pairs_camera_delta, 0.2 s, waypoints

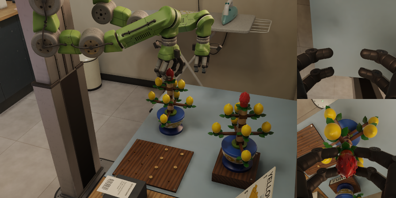R 90 -92 1354, 6 85 53, 75 -38 54, 23, tips 19 -20 131, 18 20 131, -18 19 131, -18 -20 131. L 265 -144 1606, 5 85 52, -31 51 -80, 42, tips 18 29 131, 18 -29 131, -18 -29 131, -18 29 131. Base. Camera 899, -5 -85 -52

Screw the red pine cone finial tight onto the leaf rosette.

R: position x=+0 y=+0 z=+0 rotation rx=-2.7 ry=-43.4 rz=-26.5 grip=+1 thumb thumb_x=+0 thumb_y=+0 thumb_z=+0 index index_x=+0 index_y=+1 index_z=+0 middle middle_x=+0 middle_y=+0 middle_z=+0 ring ring_x=+0 ring_y=+0 ring_z=+0 | L: position x=+0 y=+0 z=+0 rotation rx=+0.2 ry=+0.2 rz=-0.3 grip=-1 thumb thumb_x=+0 thumb_y=-1 thumb_z=+0 index index_x=+0 index_y=+0 index_z=+0 middle middle_x=+0 middle_y=-1 middle_z=+0 ring ring_x=+0 ring_y=+0 ring_z=+0 | base forward=+0 left=+0 turn_left=+0.0
